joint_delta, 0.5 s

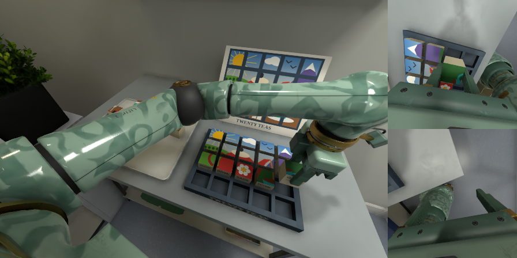R joints 84 77 -69 143 -130 116 -154, 350 -292 79, 0 0 -100, 0 -100 0, 110. L joints 97 -4 -77 78 127 -129 48, 485 -84 108, -1 1 -100, -98 -20 1, 44. Torso joints 214. Base. Head 30 45. Camera 193 40 449, 61 36 -71, 50 -87 0

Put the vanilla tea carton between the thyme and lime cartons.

R499501500500501499500500 L481488501491471509478495 B500500500
